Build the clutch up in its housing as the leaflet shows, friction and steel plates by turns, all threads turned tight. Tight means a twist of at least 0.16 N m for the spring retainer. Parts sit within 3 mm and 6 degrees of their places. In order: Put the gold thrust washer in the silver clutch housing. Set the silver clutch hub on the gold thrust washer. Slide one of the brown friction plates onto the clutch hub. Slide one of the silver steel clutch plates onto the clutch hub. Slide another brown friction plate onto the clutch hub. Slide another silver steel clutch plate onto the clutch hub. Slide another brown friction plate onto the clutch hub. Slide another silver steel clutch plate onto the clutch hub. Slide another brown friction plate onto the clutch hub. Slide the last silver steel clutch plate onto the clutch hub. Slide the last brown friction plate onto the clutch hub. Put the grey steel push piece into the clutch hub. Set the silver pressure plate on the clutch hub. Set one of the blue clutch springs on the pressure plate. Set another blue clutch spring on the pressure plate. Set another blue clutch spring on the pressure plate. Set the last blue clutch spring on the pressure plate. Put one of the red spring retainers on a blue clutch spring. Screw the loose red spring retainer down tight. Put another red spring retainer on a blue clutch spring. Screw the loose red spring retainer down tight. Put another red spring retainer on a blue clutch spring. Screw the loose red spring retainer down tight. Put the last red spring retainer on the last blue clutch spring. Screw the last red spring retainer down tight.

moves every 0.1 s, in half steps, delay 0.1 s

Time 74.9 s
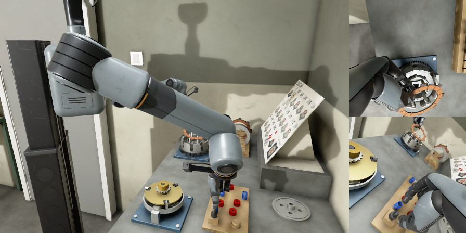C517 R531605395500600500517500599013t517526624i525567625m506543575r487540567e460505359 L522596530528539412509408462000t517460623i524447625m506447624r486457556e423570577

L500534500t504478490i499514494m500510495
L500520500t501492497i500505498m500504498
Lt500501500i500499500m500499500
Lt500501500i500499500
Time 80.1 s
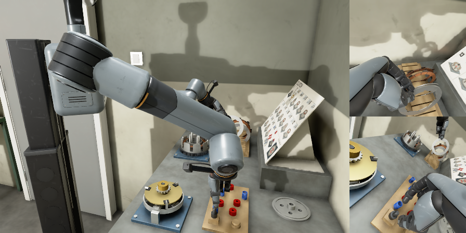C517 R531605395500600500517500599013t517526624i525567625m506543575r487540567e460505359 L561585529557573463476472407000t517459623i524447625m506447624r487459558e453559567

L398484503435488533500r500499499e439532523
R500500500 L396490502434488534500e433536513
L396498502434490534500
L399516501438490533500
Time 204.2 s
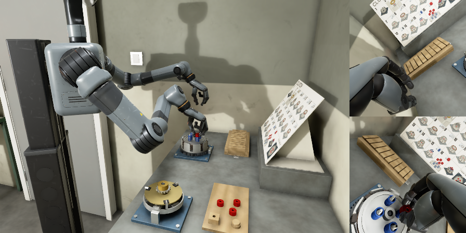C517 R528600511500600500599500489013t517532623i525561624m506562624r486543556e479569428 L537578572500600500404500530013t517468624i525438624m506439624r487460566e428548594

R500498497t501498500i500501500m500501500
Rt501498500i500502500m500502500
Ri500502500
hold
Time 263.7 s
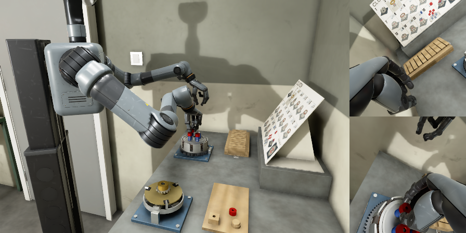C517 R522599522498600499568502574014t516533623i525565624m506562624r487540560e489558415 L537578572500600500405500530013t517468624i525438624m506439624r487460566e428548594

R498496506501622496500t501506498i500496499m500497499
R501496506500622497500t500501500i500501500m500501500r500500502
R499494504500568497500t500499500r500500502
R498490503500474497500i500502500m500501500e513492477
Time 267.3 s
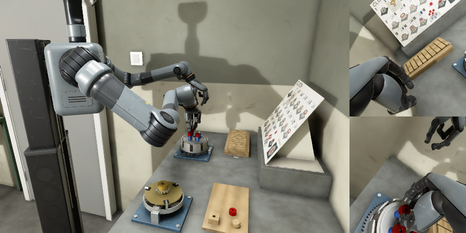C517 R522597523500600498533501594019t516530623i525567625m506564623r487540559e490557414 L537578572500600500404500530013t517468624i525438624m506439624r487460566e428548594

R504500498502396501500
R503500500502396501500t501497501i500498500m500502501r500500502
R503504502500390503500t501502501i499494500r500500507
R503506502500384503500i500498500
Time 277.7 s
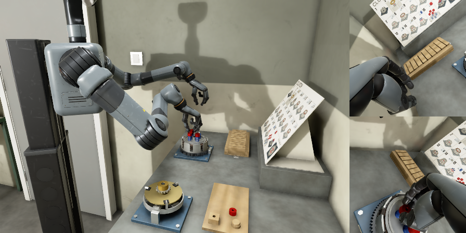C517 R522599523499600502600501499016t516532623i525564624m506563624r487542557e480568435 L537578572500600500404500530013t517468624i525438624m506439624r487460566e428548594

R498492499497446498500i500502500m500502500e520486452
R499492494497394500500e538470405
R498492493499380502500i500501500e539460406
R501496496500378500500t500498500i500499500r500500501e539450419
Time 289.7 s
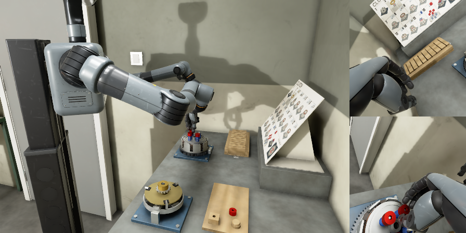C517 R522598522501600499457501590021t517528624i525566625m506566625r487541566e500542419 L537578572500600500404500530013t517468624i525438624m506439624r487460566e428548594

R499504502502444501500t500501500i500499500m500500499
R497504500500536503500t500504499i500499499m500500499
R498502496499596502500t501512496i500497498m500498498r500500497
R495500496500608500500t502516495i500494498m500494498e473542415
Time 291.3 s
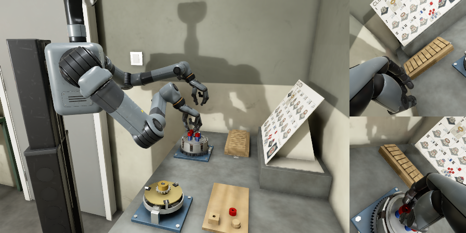C517 R521598524500600499600500509017t516531623i525566625m506564624r487541560e478568436 L537578573500600500404500530013t517468624i525438624m506439624r487460566e428547594

R498492496502380501500t500499500i500499500e538462405
R500496500502380501500i500499500e540450422
R502502501502382501500t501501500i500498500m500498500r500500507
R503504500502388501500t501503500i500495500m500496500
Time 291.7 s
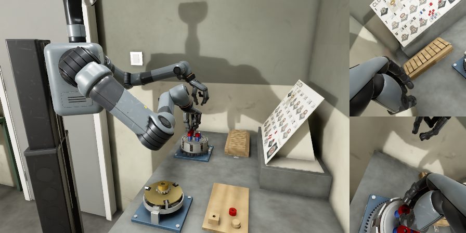C517 R521598523500600499546501589018t516531623i525566625m506565624r487540561e489557414 L537578572500600500405500530013t517468624i525438624m506439624r487460566e428548594

R504506498503396502500m500501500
R501504498503428502500t500499500i500499500m500501500
R500502500502468501500t500505498i500498499m500498499r500500499
Rt500507498m500496499r500500497
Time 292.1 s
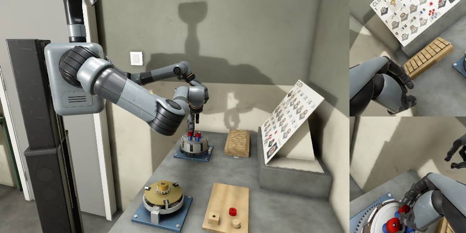C517 R521598523501600500496500600016t517531623i525564625m506565624r487541567e496548414 L537578572500600500404500530013t517468624i525438624m506439624r487460566e428548594

Rt500508498i500496499m500496499
R502500501502502501500t500508498m500496499r500500497
R500502500500532500500t500509498i500496499r500500497
R499502502499572502500m500496499
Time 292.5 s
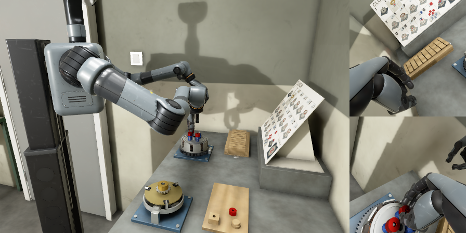C517 R522598523500600500504500600014t517533623i525563624m506563624r487541563e495549414 L537578572500600500404500530013t517468624i525438624m506439624r487460566e428548594

R499504502499600502500t500509498m500495499r500500497
R499504502500614500500t501510497i500495499m500494498
R499504502501620498500t502510497m500493497r500501498
R500504500500622497500t502511497m500492497r500501498
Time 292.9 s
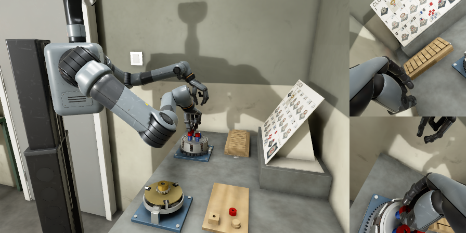C517 R521598523499600500566501575013t516534623i525562624m506564625r487541560e489558415 L537578572500600500404500530013t517468624i525438624m506439624r487460566e428548594

R500504500498622499500t501506499i500497499m500495499r500500499
R500504500498622499500t500501500i500501500m500499500r500499501
R500502497498580499500t500499500m500501500
R497498498498496499500t501498500i500503500m500501500e504496495
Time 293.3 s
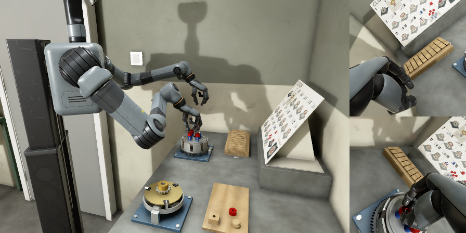C517 R521598524500600501600500496014t515534623i525562624m506566625r487541560e478569437 L537578573500600500404500530013t517468624i525438624m506439624r487460566e428548594

R500496497498430499500t501497500i500503500m500501499e528486433
R499494494500404500500t500496500i500503500m500502499
R498494496500400500500t500496500i500504500m500504500
R500500500500398500500t500496500m500502500r500500503
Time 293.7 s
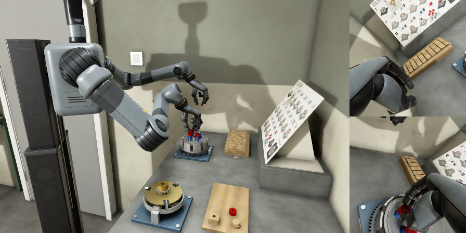C517 R521597523500600500589500546020t516530623i525566624m506567624r487541560e483566426 L537578572500600500405500530013t517468624i525438624m506439624r487460566e428548594

R502506501500418500500t501496500r500500505e528460448
R503510500502458501500t501497501r500500505
R501510498t501504501i500496500m500495500r500500504
R500508497t500503501
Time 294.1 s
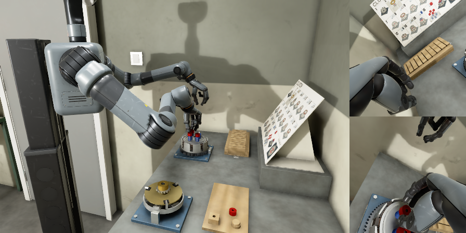C517 R521599523500600500558500581023t517528623i525567624m506568625r487540565e488559415 L537578572500600500404500530013t517468624i525438624m506439624r487460566e428547594

Rt500504500i500496500m500495500
Rt500504500i500496500m500499500
Rt500501500i500498501
Rt500504499i500499500m500497499
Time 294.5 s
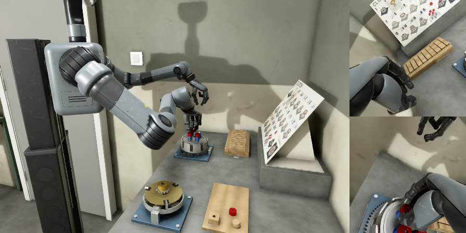C517 R521600523500600500558500581017t517531624i525563625m506565625r487540566e487560415 L537578572500600500404500530013t517468624i525438624m506439624r487460566e428547594

Rt501508497i500497498m500494498r500500497
R500502500t501514495i500494497m500492497
Rt502520492i499490496m500489495r500500497
R500500500500510500500t502520493i499491497r500500497
R500498500500530500500i499491497r500500497
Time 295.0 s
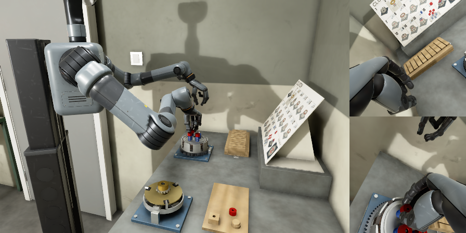C517 R521600523500600500559500581013t517534623i525562624m506564624r487540563e487560416 L537578572500600500404500530013t517468624i525438624m506439624r487460566e428547594

R500498500500546500500r500500497
R500498500501554498500m500489496r500500497
R500500500501554498500
R500500500500554500500t506522491i499490497m500487495r500501498
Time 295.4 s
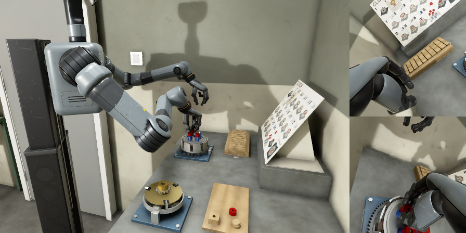C517 R521600523500600501583500556013t515534623i525562624m506564624r487540559e483566422 L537578572500600500404500530013t517468624i525438624m506439624r487460566e428547594

R501500498497554500500t507525490i499488496m500486494r500501498e488512544
R501500498498554499500t507528488i499487496m500484493
R501500498500554500500r500501499
R500500500500554500500
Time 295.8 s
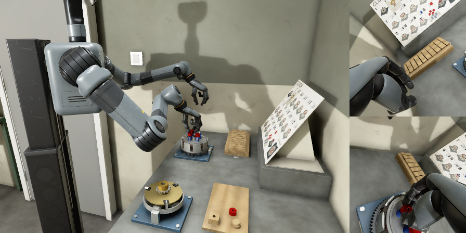C517 R521600523500600500597500524012t514534623i525561624m506564624r487541557e480568429 L537578573500600500404500530013t517468624i525438624m506439624r487460566e428547594

R500500497498546499500t509528488r500501499
R500500497498532499500
R498500499500496500500t511529488
hold
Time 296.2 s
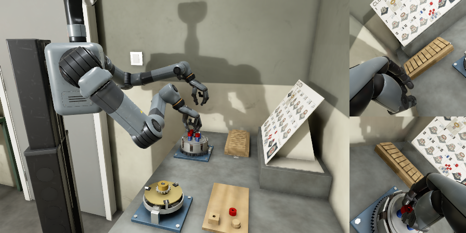C517 R522600524501600500600500492012t512534622i525560624m506564624r486543556e477569437 L537578573500600500404500530013t517468624i525438624m506439624r487460566e428547594

R500498497
hold
hold
Rt509525490i499489496m500487494
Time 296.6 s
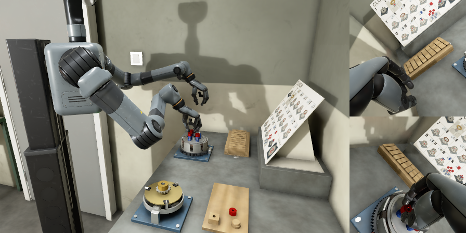C517 R521600524500600501600500498012t514534623i525561624m506564624r486543556e477569436 L537578572500600500404500530013t517468624i525438624m506439624r487460566e428547594

Rt504511497i500496499m500494498
Rt500499500i500501500m500501500
Rt500499500i500501500
Rt500499500i500502500m500501500
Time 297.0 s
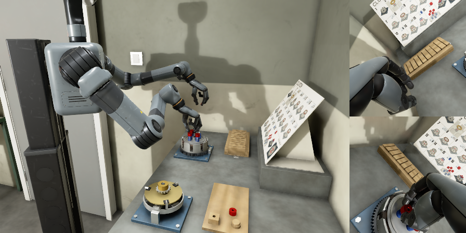C517 R522599524500600500600500498014t513533623i525562624m506565625r486543556e477569436 L537578572500600500404500530013t517468624i525438624m506439624r487460566e428547594

Rt501498500i500502500m500502500
Rt501498500i500503500m500503500
Rm500502500
Rm500499500
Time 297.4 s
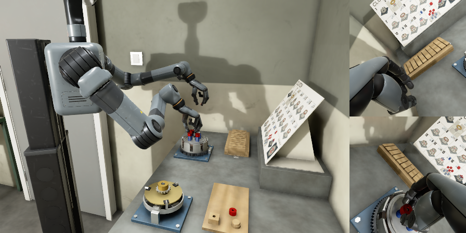C517 R522600523500600500600500498020t514530623i525565624m506568625r486543556e477569436 L537578572500600500405500530013t517468624i525438624m506439624r487460566e428547594

hold
hold
L499500502
hold
R500490500t501498500r500499504
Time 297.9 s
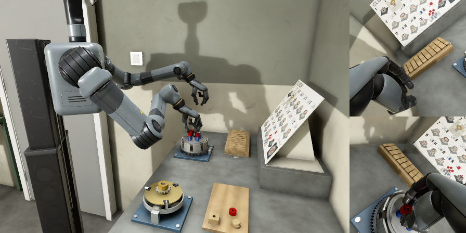C517 R522600523500600500600500498020t514530623i525566624m506567625r486543556e477569436 L537578573500600500405500530013t517468624i525438624m506439624r487460566e428547594

R498478499t502497500i500501500m500501500r500498506
R504464483t502493500i500505500m500504499r500498506e513492487 L501500498
R508454461m500504500r500499505e522488466
R517462421500498500500r500500504e514496432
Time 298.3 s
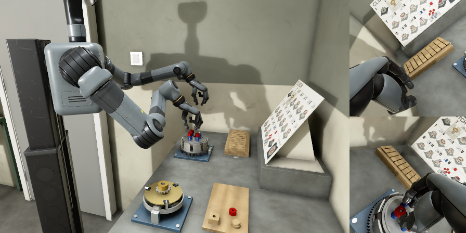C517 R522594521501600501600499499027t516525623i525569624m506569624r487540562e479568436 L537578573500600500404500530013t517468624i525438624m506439624r487460566e428547594

R524480386r500500503e496504399 L500498497
R528492366499498502500r500500502e484504382
R527494363499496502500t501500501e477498382
R528496366r500500501e467492381
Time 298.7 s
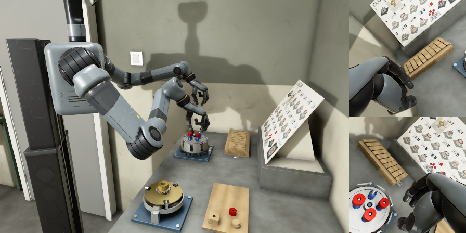C517 R528589493500600501600500501032t516522623i526571624m506571625r487540566e477568409 L537578572500600500405500530013t517468624i525438624m506439624r487460566e428547594

R528500369500496500500e459482385
R529506367e450474389
R528512366497498500500e444468394
R526520368497496500500e439462403
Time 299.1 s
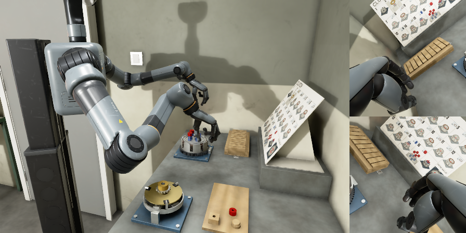C517 R533590468500600501600500503032t517523624i526571624m506571625r487540567e469565390 L537578572500600500404500530013t517468624i525438624m506439624r487460566e428547594

R528526369e436458410
R527532370500498500500
R527536373500498500500
R527542373500498500500
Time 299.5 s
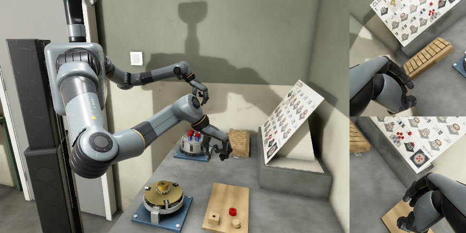C517 R539596439500600500600500506032t517523624i526571624m506571625r487540567e456556371 L537578572500600500405500530013t517468624i525438624m506439624r487460566e428547594

R527544373500498500500
R524544376498496499500
R524540383e473462473
R519538415
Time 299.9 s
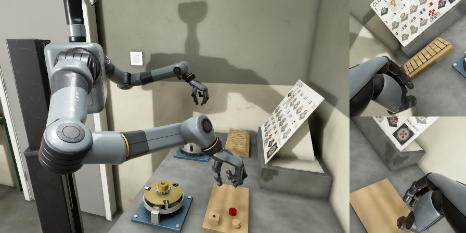C517 R544606412500600500600500508032t517523624i526571624m506571625r487540567e445547362 L537578572500600500404500530013t517468624i525438624m506439624r487460566e428547594

R510536452500500500500
R503526480
hold
hold
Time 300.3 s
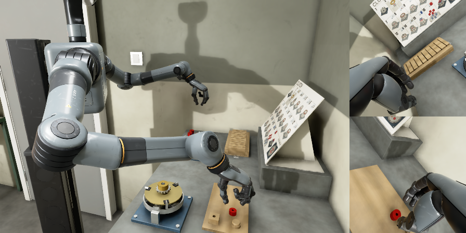C517 R546612402499600500600501509032t517523624i526571624m506571625r487540567e443545360 L537578572500600500404500530013t517468624i525438624m506439624r487460566e428547594

R499500502
hold
hold
R499520502
R496540502t500504500i500498501m500497500
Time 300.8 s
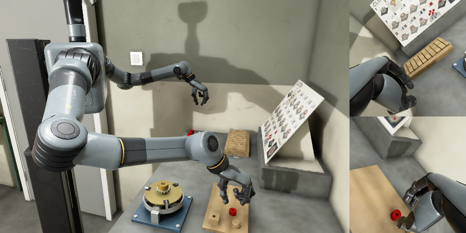C517 R546612403500600500600500509032t517523624i526571624m506571625r487540567e443546361 L537578572500600500404500530013t517468624i525438624m506439624r487460566e428547594

R497546500t500506500i499493501m500491500
R499540502t500506500i499490500m500495500
R500524500t500505500i499493500m500494500
Rt500505500i500495500m500496500
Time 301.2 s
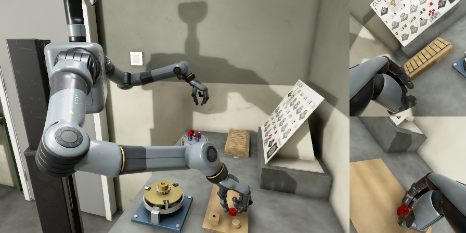C517 R546621403499600500600501509020t517528624i525565625m506564625r487540567e443550363 L537578572500600500404500530013t517468624i525438624m506439624r487460566e428547594

Rt500503499i500498499m500498499
Rt501509497i500495498m500497498r500500498
Rt501514495i499492497m500495497r500500497
Rt502515496
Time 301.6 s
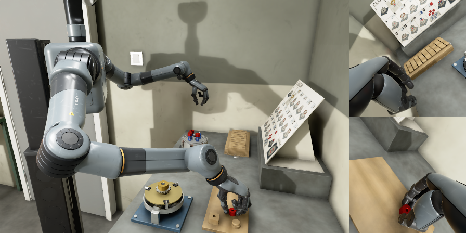C517 R546622403499600500600501509016t517530623i525562625m506562624r487540566e443551364 L537578572500600500404500530013t517468624i525438624m506439624r487460566e428547594

Rt501509498i499493498m500497499r500500497
R499488502r500500497
R499476502
R498462499r500500497
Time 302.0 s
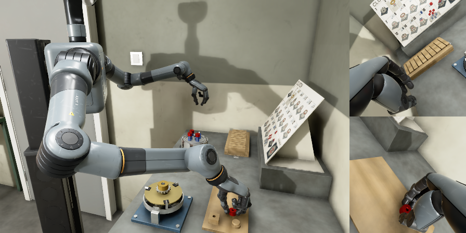C517 R546620403500600500600500509015t517530623i525562625m506562624r487540562e443549363 L537578572500600500404500530013t517468624i525438624m506439624r487460566e428547594

R499452502500498500500
R498438522500486500500
R494434549500472500500r500501498
R491438585500450500500t502511497r500501498
